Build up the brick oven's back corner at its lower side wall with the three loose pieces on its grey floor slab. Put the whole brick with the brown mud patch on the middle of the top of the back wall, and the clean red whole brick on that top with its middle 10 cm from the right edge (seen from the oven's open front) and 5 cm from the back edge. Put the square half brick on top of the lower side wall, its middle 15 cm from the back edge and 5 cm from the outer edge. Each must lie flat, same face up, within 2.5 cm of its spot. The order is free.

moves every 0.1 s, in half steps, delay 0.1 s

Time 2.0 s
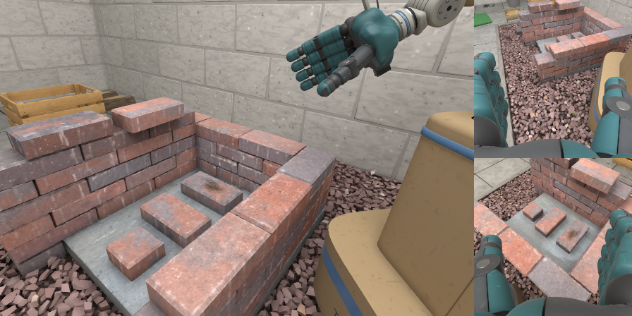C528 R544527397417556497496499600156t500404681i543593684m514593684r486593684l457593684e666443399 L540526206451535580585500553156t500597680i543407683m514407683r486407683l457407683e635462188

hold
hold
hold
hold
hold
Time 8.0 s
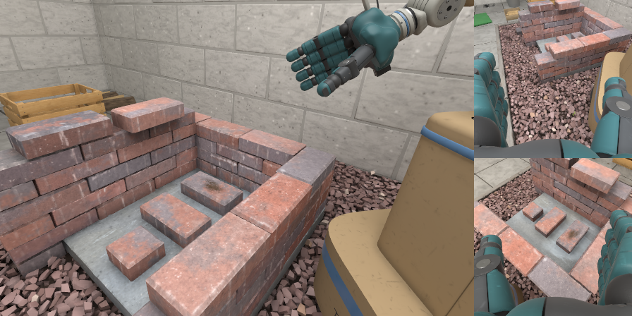C528 R544527397417556497496499600156t500404681i543593684m514593684r486593684l457593684e666443399 L540526206451535580585500553156t500597680i543407683m514407683r486407683l457407683e635462188

hold
hold
hold
hold
hold
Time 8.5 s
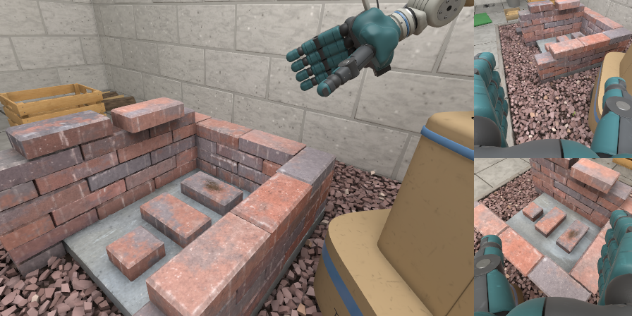C528 R544527397417556497496499600156t500404681i543593684m514593684r486593684l457593684e666443399 L540526206451535580585500553156t500597680i543407683m514407683r486407683l457407683e635462188

hold
hold
hold
hold
hold
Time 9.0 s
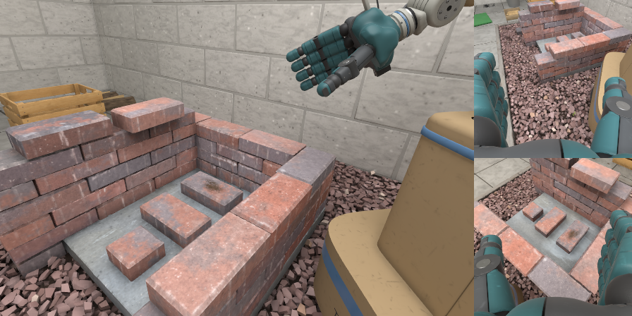C528 R544527397417556497496499600156t500404681i543593684m514593684r486593684l457593684e666443399 L540526206451535580585500553156t500597680i543407683m514407683r486407683l457407683e635462188

hold
hold
hold
hold
hold
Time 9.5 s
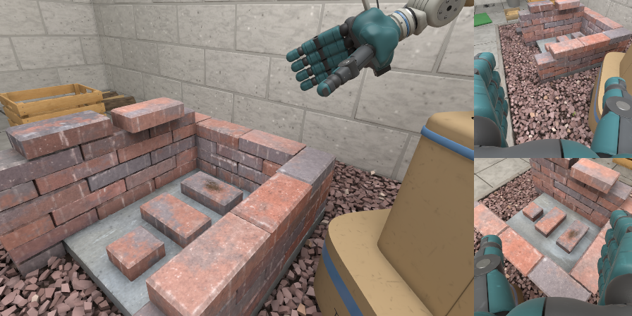C528 R544527397417556497496499600156t500404681i543593684m514593684r486593684l457593684e666443399 L540526206451535580585500553156t500597680i543407683m514407683r486407683l457407683e635462188

hold
hold
hold
hold
hold
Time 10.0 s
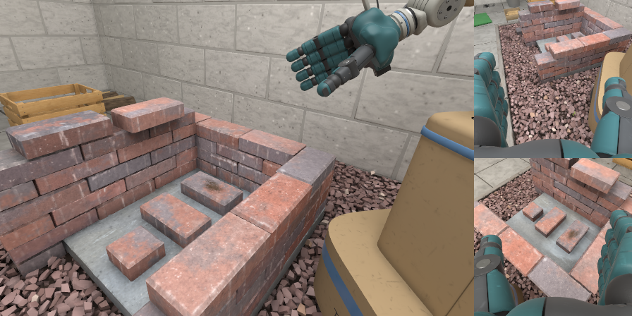C528 R544527397417556497496499600156t500404681i543593684m514593684r486593684l457593684e666443399 L540526206451535580585500553156t500597680i543407683m514407683r486407683l457407683e635462188

hold
hold
hold
hold
hold
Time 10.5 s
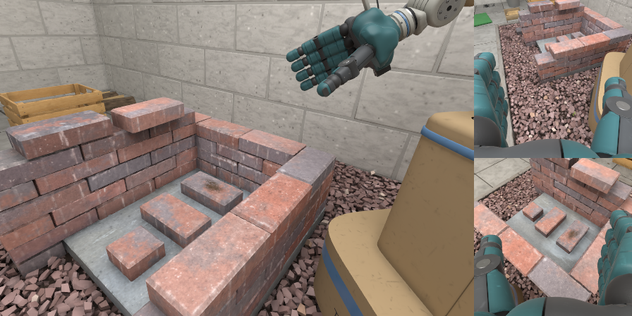C528 R544527397417556497496499600156t500404681i543593684m514593684r486593684l457593684e666443399 L540526206451535580585500553156t500597680i543407683m514407683r486407683l457407683e635462188

hold
R485516501499502498500t500503500i500497500m500497500r500497500l500497500
R469534502498506494500t500508500i500491500m500491500r500491500l500491500
R454548501497510491500t500511500i500488500m500488500r500488500l500488500
R445554500496512489500t500511500i500489500m500489500r500489500l500489500
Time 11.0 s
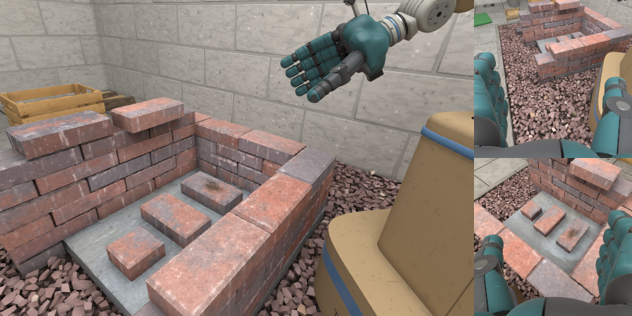C528 R539532397419559499499500600153t500408681i543588684m514588684r486588684l457588684e663447399 L540526206451535579585500553156t500597680i543407683m514407683r486407683l457407683e635462188

R432558499495514487500t500510499i500489500m500489500r500489500l500489500
R423560498497518484500t500509499i500490500m500490500r500490500l500490500
R413556495497520484500t500509499i500496499m500496499r500496499l500496499
R412548491497522484500t500503499i500497499m500497499r500497499l500497499
R407540488497524484500t500504500i500498500m500498500r500498500l500498500
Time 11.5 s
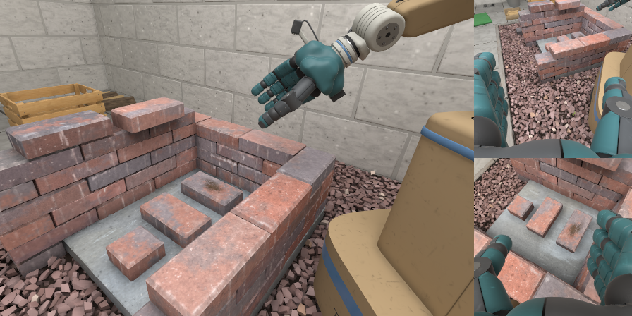C528 R518548396428569509515503599126t500422681i543574684m514574684r486574684l457574684e644468396 L540526206451535579585500553156t500597680i543407683m514407683r486407683l457407683e635462188

R403530483497526484500t500503500
R399518478497528486500t500502500i500499500m500499500r500499500l500499500
R400508476498530488500t500504500i500498500m500498500r500498500l500498500
R400494470498530488500t500501500i500500499m500500499r500500499l500500499
R405484466498530488500i500501500m500501500r500501500l500501500
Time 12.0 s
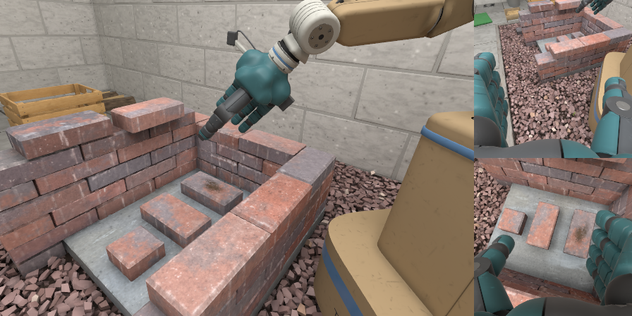C528 R491553391442578523540503591120t500425681i543571684m514571684r486571684l457571684e613484388 L540526206451536579585500553156t500597680i543407683m514407683r486407683l457407683e636462188

R420476465499528492500t500499500i500501500m500501500r500501500l500501500
R436474470500524494500
R453476476501518496500
R469480484501512497500
R487490492
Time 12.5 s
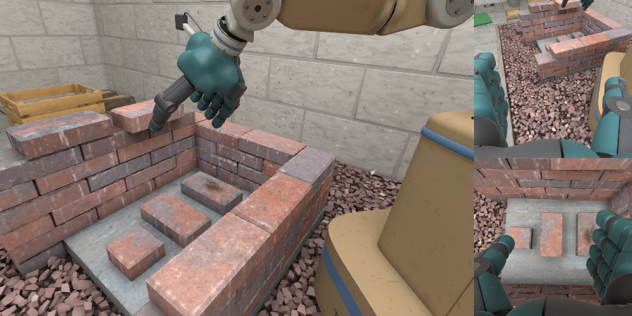C528 R473547383454582534560500580121t500425681i543572683m514572683r486572683l457572683e586488377 L540526206451535579585500553156t500597680i543407683m514407683r486407683l457407683e636462188

R495498498
hold
hold
hold
hold
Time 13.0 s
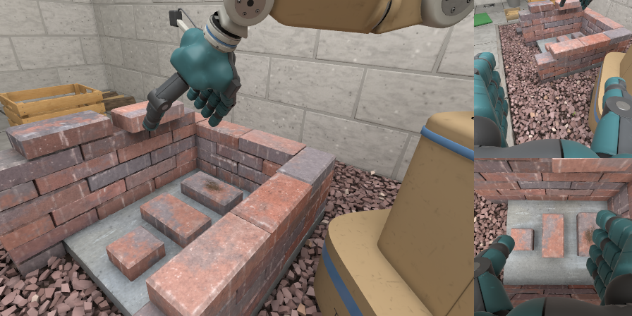C528 R471546383454582535561500579121t500425681i543572683m514572683r486572683l457572683e583487376 L540526206451535579585500553156t500597680i543407683m514407683r486407683l457407683e636462188

R503502501
R503504501
R503504501
hold
hold
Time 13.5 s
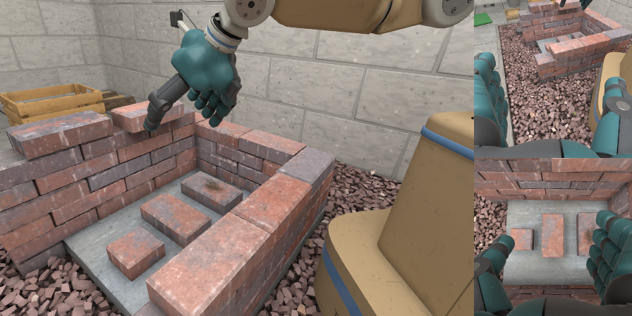C528 R472546383454582535561500579121t500425681i543572683m514572683r486572683l457572683e583487376 L540526206451535579585500553156t500597680i543407683m514407683r486407683l457407683e636462188

hold
hold
hold
R501504502 L501504502
R503514501e494510502 L503512501e496510499
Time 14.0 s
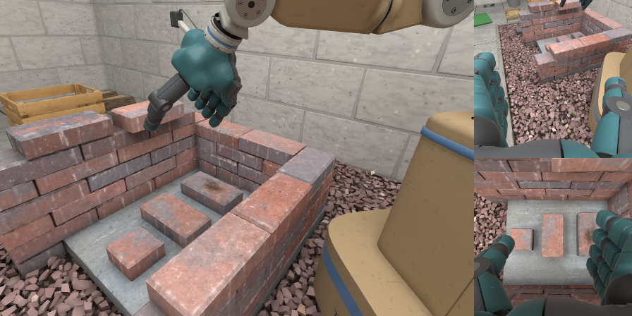C528 R472546383454582535561500579121t500425681i543572683m514572683r486572683l457572683e583487376 L540526206451535579585500553156t500597680i543407683m514407683r486407683l457407683e636462188

R503526501499500498500e494524502 L503524501e497522497
R503538501e494538502 L503538501e496532495
R501546502e494542502 L503546501500500500500e494540496
R503558501e496544501 L502554499e489544500
R503554501e496542499 L502552499500500500500e489542500
